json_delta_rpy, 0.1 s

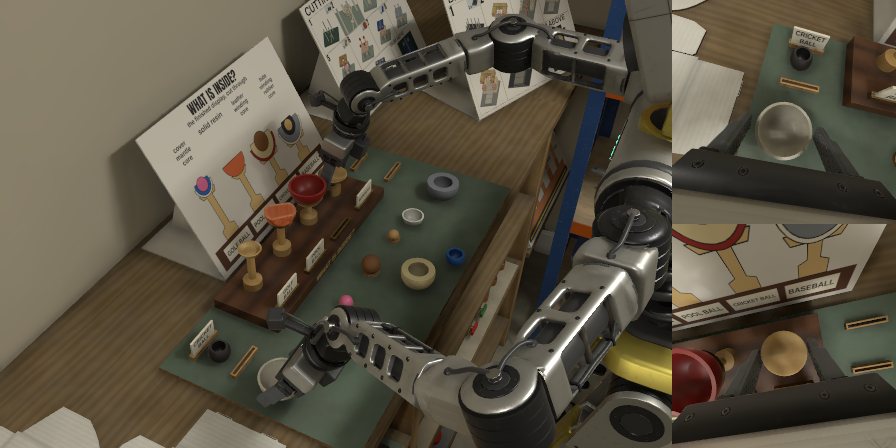R 616 -64 78, 26 0 -96, 0 -100 0, 62. L 469 392 43, 58 0 -82, 0 -100 0, 86. Base. Camera 54 1018 992, 35 -68 -65, -89 -46 0

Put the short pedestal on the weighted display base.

{"right": {"grip": 0.65}, "left": {"grip": 0.61}}
